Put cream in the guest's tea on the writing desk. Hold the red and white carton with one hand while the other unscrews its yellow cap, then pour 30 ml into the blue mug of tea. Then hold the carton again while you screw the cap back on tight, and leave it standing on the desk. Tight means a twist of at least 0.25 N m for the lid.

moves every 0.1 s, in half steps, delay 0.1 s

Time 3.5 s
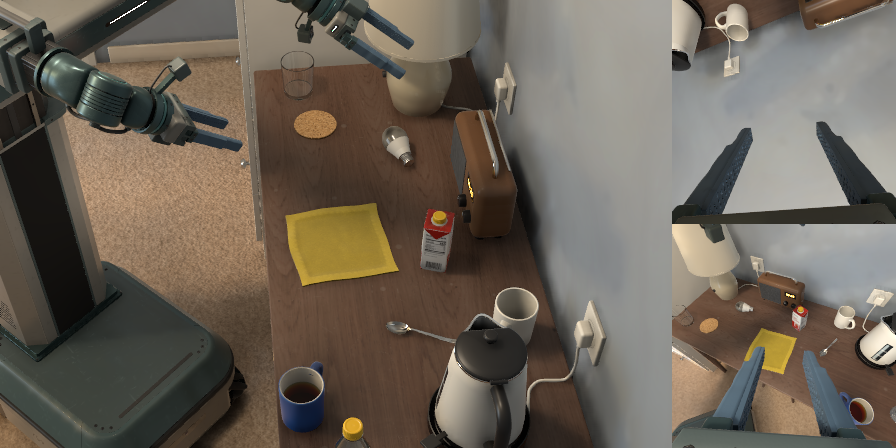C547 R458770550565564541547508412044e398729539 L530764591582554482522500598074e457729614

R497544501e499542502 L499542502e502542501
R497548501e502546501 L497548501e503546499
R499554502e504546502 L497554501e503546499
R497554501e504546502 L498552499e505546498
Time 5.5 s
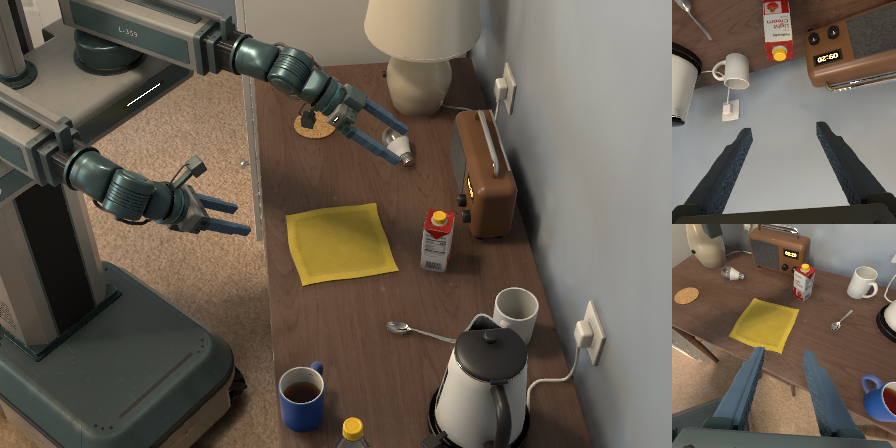C547 R458820550564566540547508412044e398778539 L530814591581556482522500598074e457778614

R500550500e502544501 L498548499e501544498
R497550501e500544500 L498548499e500544500
R497548501e500544500 L497548501e500544500
R497548501e500546500 L499548502e500546500
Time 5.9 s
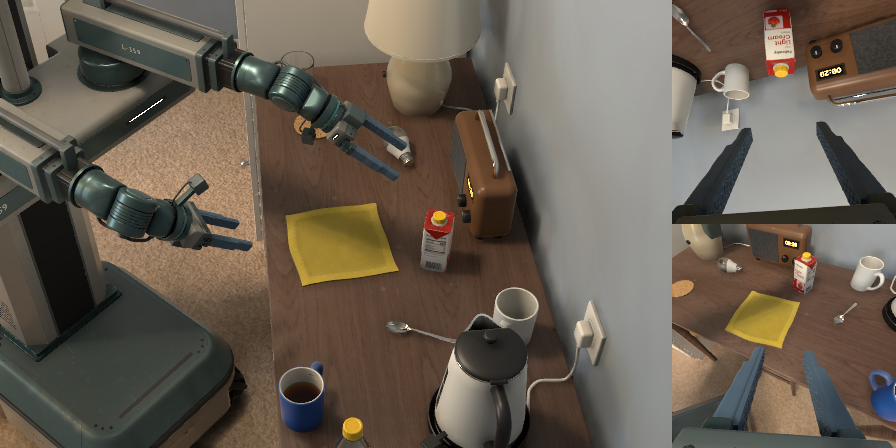C547 R458830550564566540547508412044e398788539 L530824591581556482522500598074e457788614

R500550500e502546501 L499550502e502546501
R500550500e502546501 L499548502e500546500
R499550502e500546500 L497548501e500546500
R497548501e499546502 L498548499e500546500
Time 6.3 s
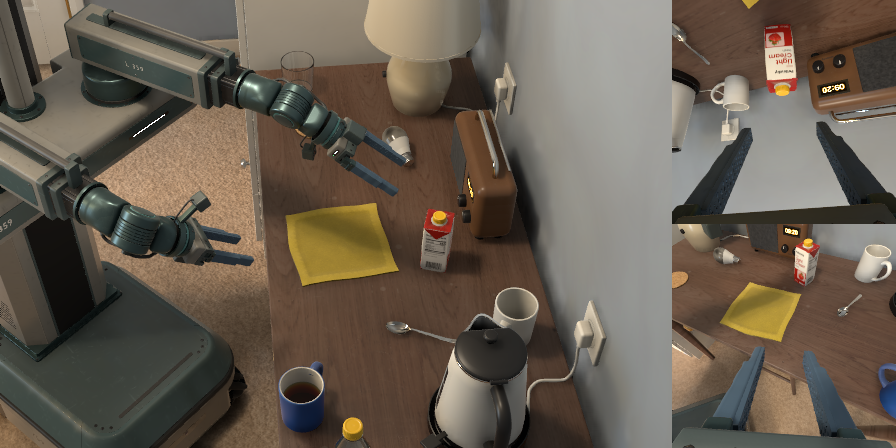C547 R458840549564566540547508412044e398798539 L530834591581556482522500598074e457798614

R497548501e500544500 L498546499e500544500
R498550499e500546500 L499548502e500546500
R498550499e502544501 L499548502e502544501
R497550501e502544501 L499548502e502544501
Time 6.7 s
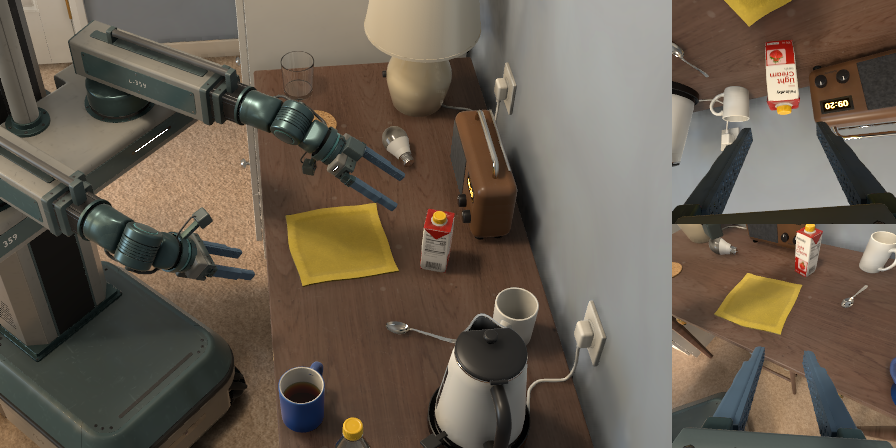C547 R458850550564565540547508412044e398808539 L530844591581556482522500598074e457808614

R499550502e499546502 L498548499e500546500
R499546502e500546500 L497546501e498546499
R500540500e498546499 L497540501e497546501
R498532499e496540498 L497532501e496540500
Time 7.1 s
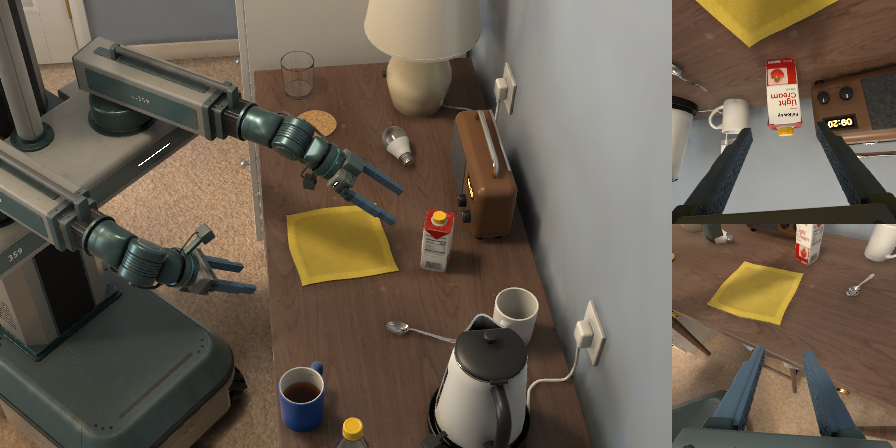C547 R458860550564565540547508412044e398818539 L530853591581556482522500598074e457818614

R497524501e498530499 L498522499e498530499
R497516501e500518500 L500514500e500518500
R499508502e500510500 L500508500e500510500
hold
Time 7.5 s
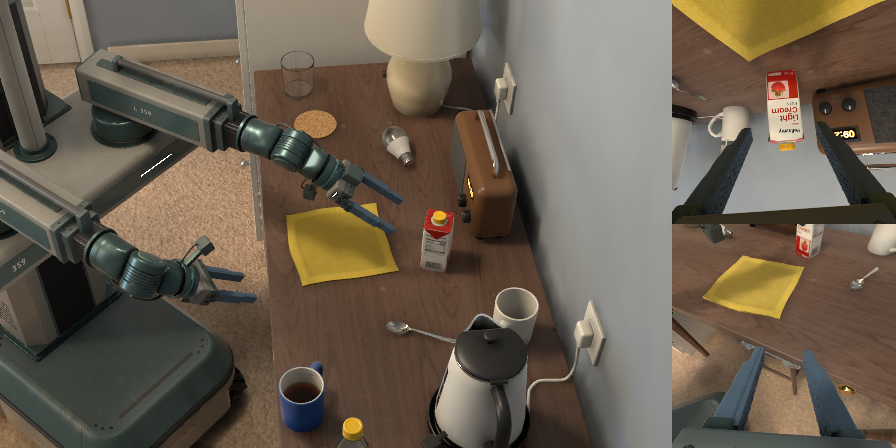C547 R458865550565564541547508412044e397825539 L530859591582554482522500598074e457825614

hold
R498498499
R498504499e500506500 L497502501e499506502
R498516499e500518500 L497516501e499518502
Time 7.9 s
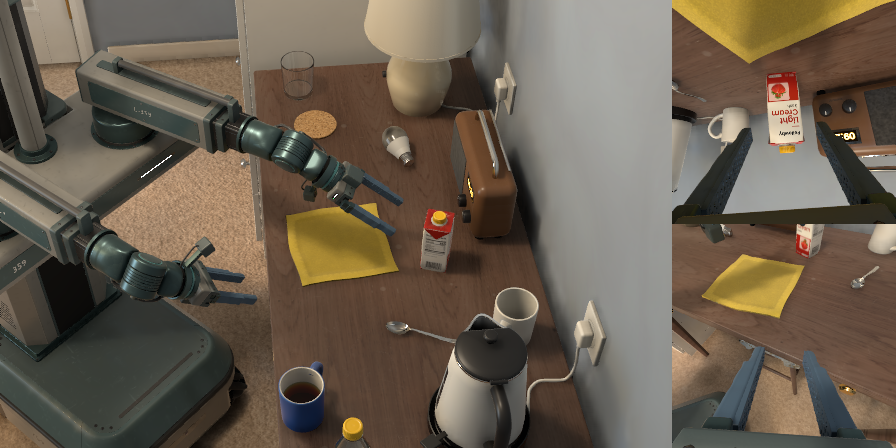C547 R458866550565564541547508412044e398826539 L530860591582554482522500598074e457826614

R499528502e500532500 L499528502e500532500
R499530502e499534502 L499530502e500534500
R499520502e500522500 L500518500e500522500
hold
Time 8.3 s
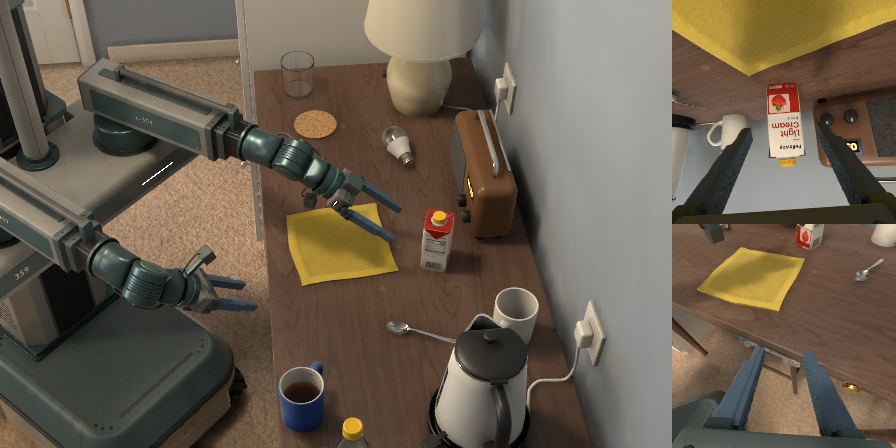C547 R458872550565564541547508412044e398831539 L530866591582554482522500598074e457831615

hold
R498496499 L500496500
L517498496
L538500492
L555500489
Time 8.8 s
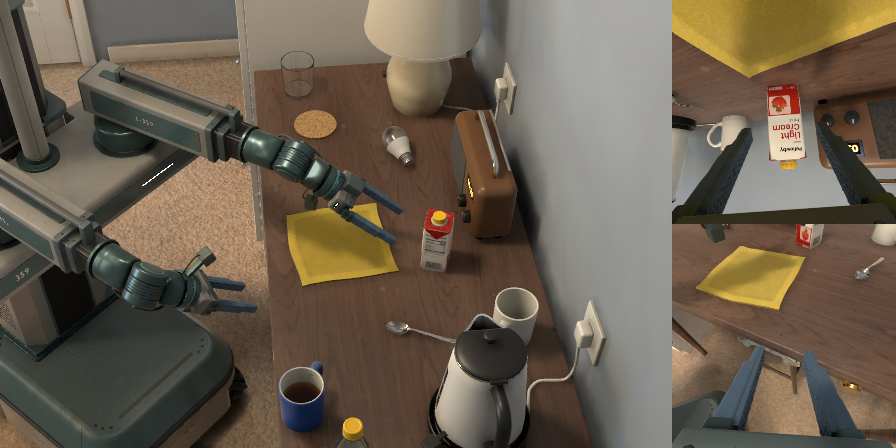C547 R458872549565564541547508412044e398832539 L531866591582554482522500598074e458832614

L560502487501500503500
L563502486
L562500488
L556500487499500502500
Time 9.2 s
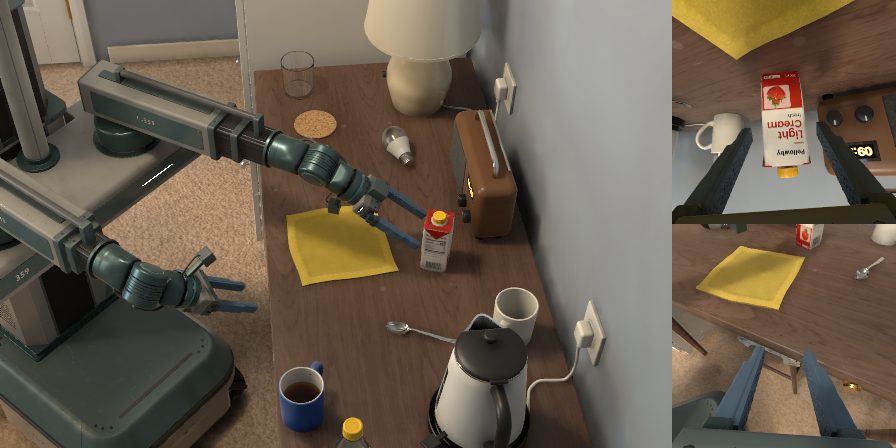C547 R458872549565564541547508412044e398832539 L544867588581556482522500598074e471832610

L546500489
L527498494
hold
hold
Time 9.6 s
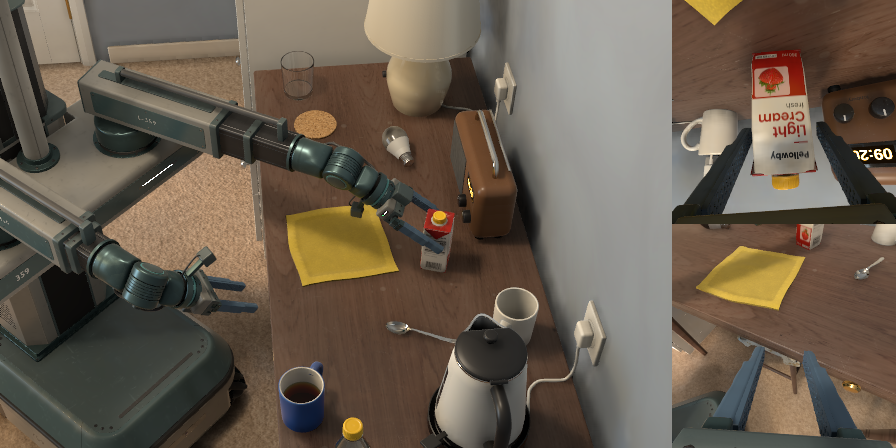C547 R458872549565564541547508412044e398832539 L554867586580557482522500598074e481832608

L497496501500500500497
hold
hold
hold
hold
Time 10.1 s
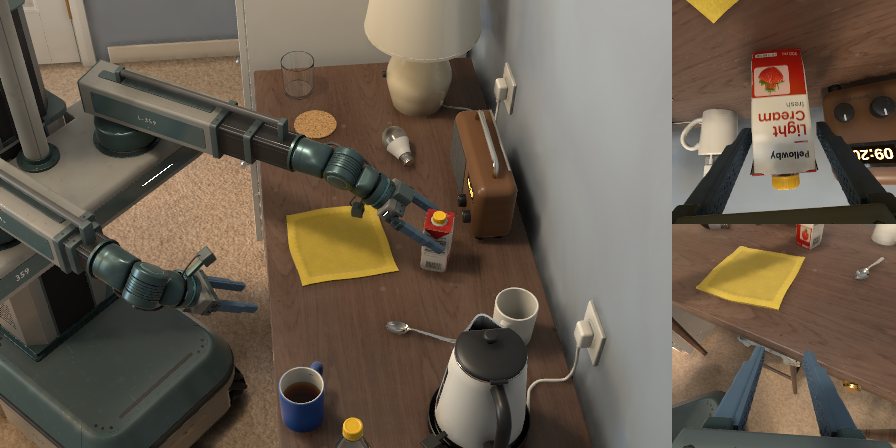C547 R458872549565564541547508412044e398832539 L554867586580557482522500598074e481832608

L497498501500500500497
hold
L499496502500500500497
L500496500
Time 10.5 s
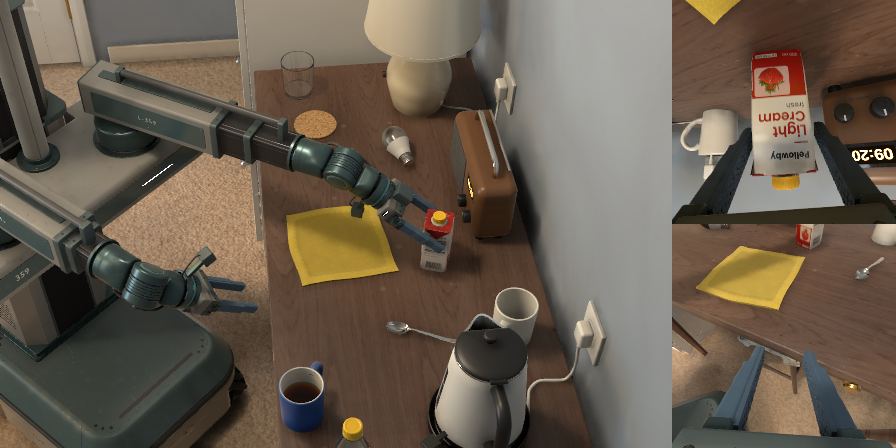C547 R458872549565564541547508412044e398832539 L554867586580557482522500598068e481832608

L500496500500500500497
hold
L497498501500500500497
hold
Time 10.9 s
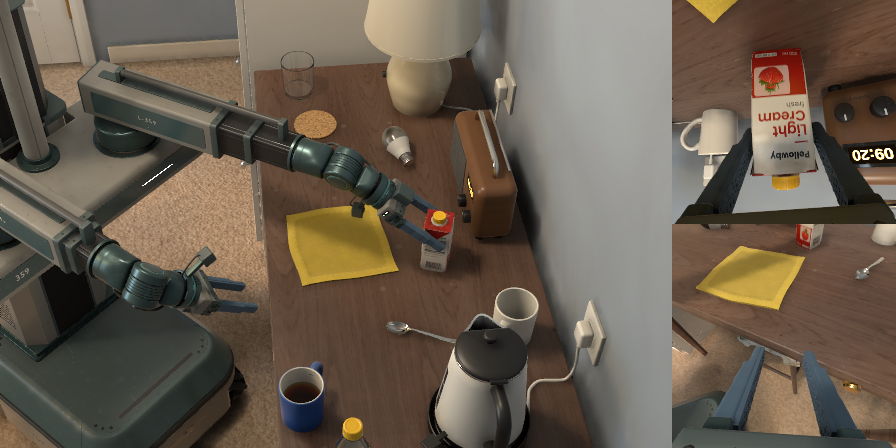C547 R458872549565564541547508412044e398832539 L554867586580557482522500598062e481832608

L497496501500500500497
hold
L499496502500500500497
hold
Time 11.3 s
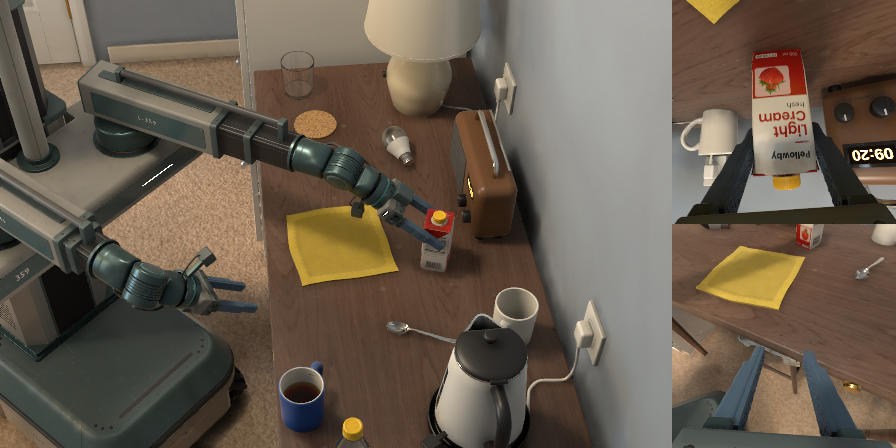C547 R458872549565564541547508412044e398832539 L554867586580557482522500598056e481832608

L499498502500500500497
hold
L499498502500500500497
hold
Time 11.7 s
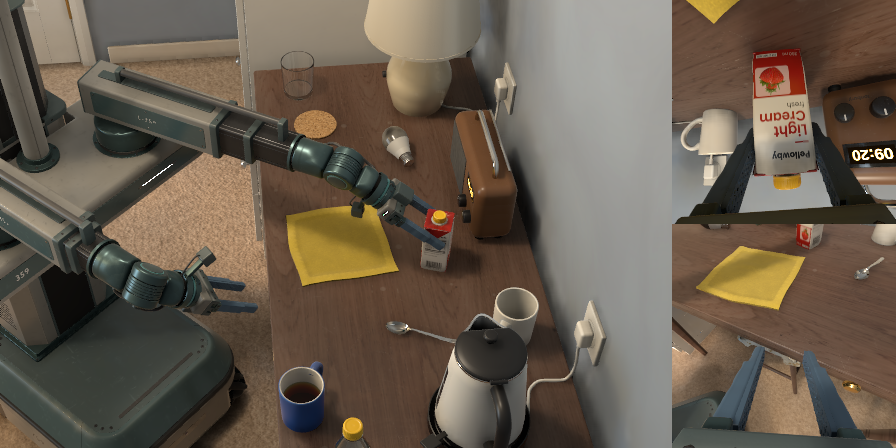C547 R458872549565564541547508412044e398832539 L554867586580557482522500598054e481832608

hold
R499494502 L499494502
R499484502e500488500 L499484502e501488498
R497470501e500474500 L498470499e499474497
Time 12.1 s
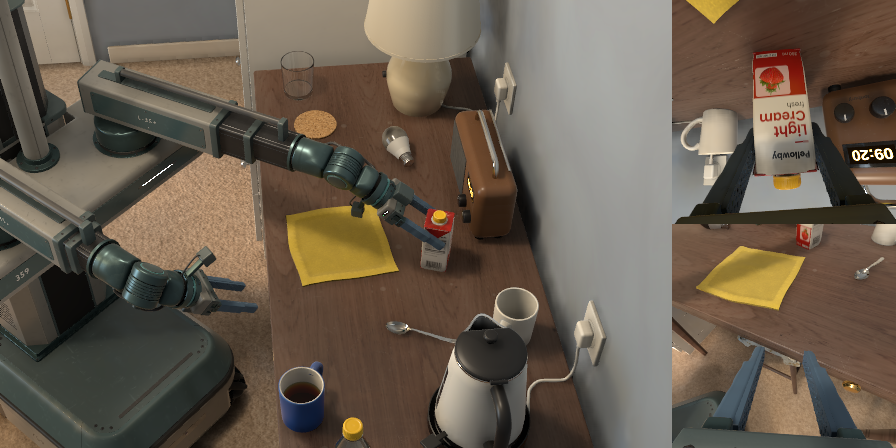C547 R458872550565564541547508412044e398832539 L554867586580557482522501598054e481832608

R497458501e498462499 L498456499e499462497
R497446501e498456499 L497444501e496456500
R497440501e496454498 L497436501e493454501
R498440499e496454498 L497438501e494454499
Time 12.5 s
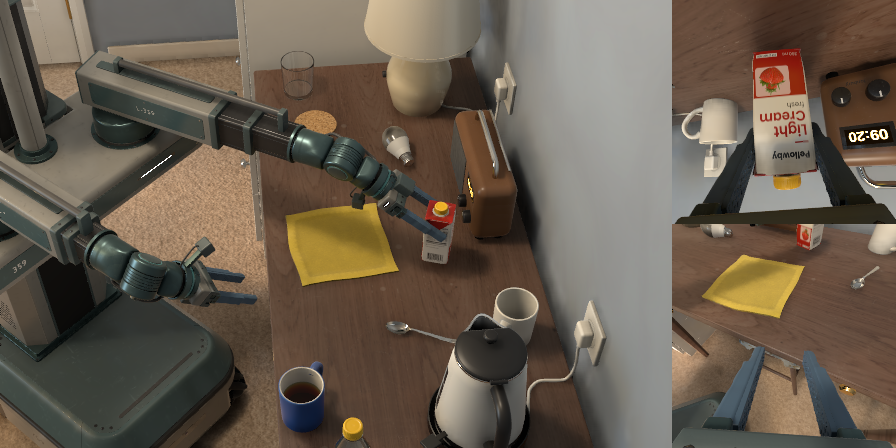C547 R458863550565563541547508412044e397822539 L554858586581556482522500598054e481822608

R498444499e498454499 L497442501e496454498
R499444502e498454499 L497444501e498454499
R499448502e499456502 L497446501e498456499
R497448501e500454500 L497446501e498454499
